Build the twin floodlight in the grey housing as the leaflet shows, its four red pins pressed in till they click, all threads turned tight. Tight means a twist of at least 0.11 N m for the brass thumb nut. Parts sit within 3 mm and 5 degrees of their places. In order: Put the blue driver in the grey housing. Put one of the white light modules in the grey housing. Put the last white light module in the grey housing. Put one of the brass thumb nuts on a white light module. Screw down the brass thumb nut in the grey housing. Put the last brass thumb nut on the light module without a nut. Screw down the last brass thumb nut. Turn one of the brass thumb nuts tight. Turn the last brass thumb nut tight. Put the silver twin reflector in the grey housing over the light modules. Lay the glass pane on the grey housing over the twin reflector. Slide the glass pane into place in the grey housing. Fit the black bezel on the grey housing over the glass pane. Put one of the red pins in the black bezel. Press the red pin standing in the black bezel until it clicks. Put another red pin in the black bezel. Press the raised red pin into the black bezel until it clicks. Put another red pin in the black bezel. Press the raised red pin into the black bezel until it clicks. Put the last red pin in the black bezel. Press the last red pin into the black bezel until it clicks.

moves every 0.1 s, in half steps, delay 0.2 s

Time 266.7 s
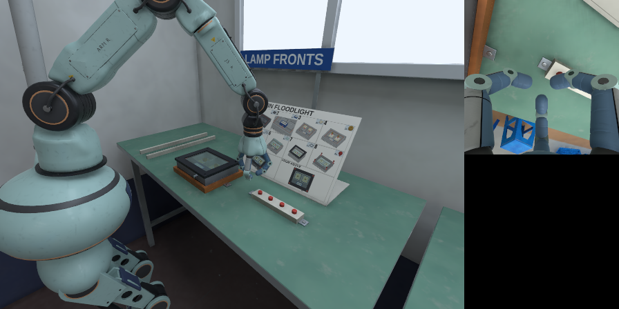C524 R517596410499600500565501424021t500480631i515509630m485509630e461467407

R515524488t500497503i506503504m494504504
R506512496i507504504
hold
hold
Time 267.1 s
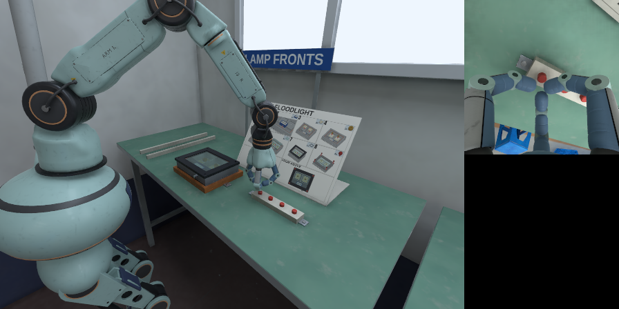C524 R521601406500600500566500425015t500482631i513507629m488507630e464472405

hold
R499510502500498500500
R501518503
R501522503
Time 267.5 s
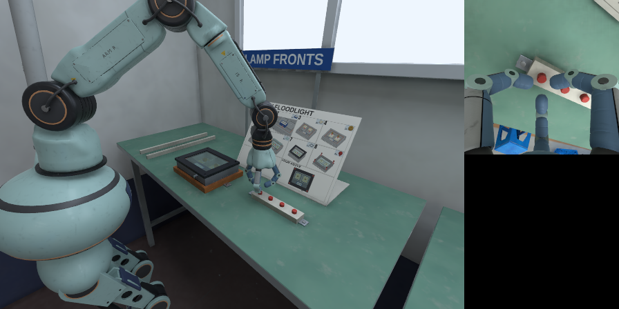C524 R521602406500600500566500425026t500479633i518510632m482510632e465473405

R501524503
R499520502
R500512500
R500506500
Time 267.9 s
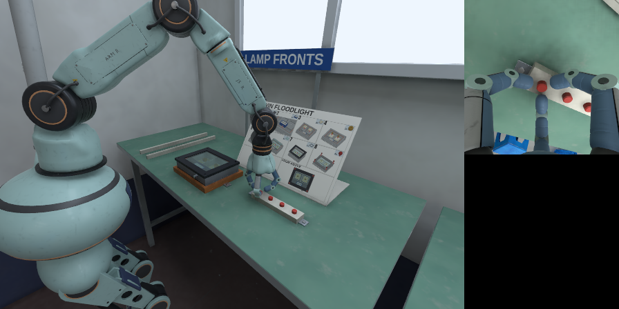C524 R521607407500600500567500425026t500479633i518510632m482510632e467476406

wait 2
Rt500505500i496498500m504498500
hold
Rt500505500i496498500
Rt500503501i496498501m504498501
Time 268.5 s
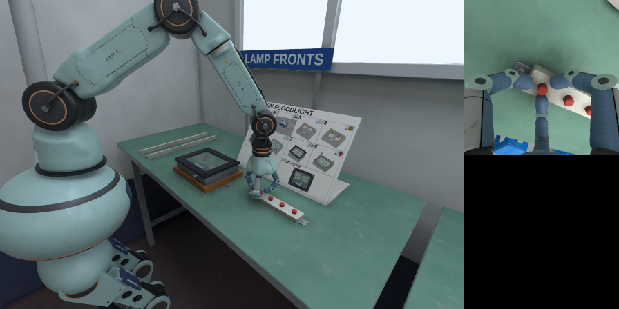C524 R521607407500600500567500425022t500482632i517509632m484510632e467476406

Rt500503501i496498501m503498501
Rt500503500i496498500m499500500
Rt500504500i498499500
Rt500501499i498499498m503498498
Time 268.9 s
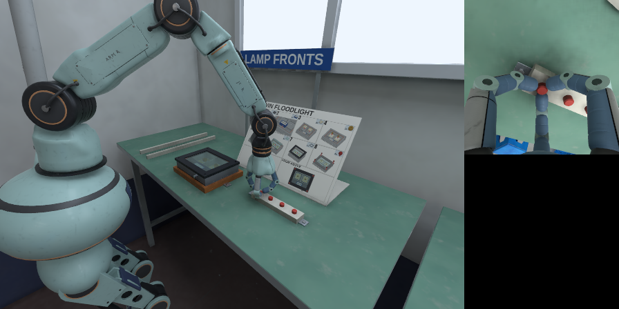C524 R521607407500600500567500425013t500486633i513507633m487508633e467476406

Rt500501498i496497497m507496497
hold
hold
Rt500502499i496498498m504498498
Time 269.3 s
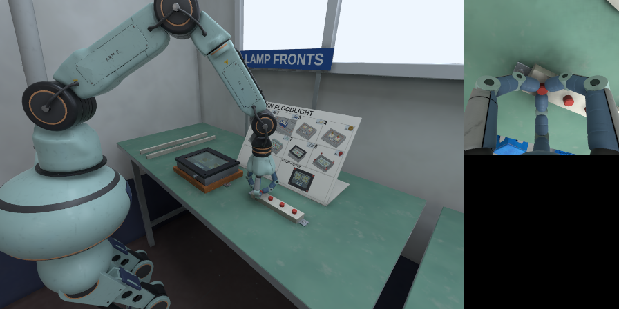C524 R521607407500600500567500425011t500487632i511507632m487508632e467476406

hold
hold
R500494500
R500486500
R500474500
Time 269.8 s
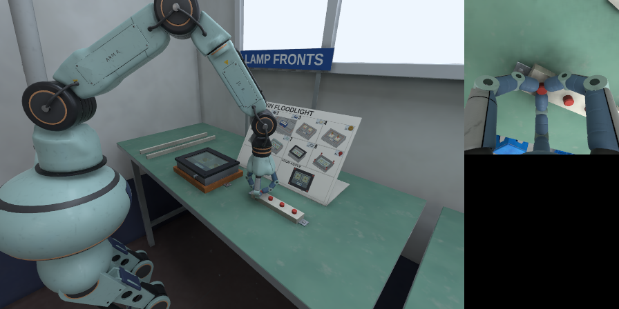C524 R521607407500600500567500425011t500487632i512506632m487507632e467476406

R495464502
R474456508
R450448514500502500500
R427448520
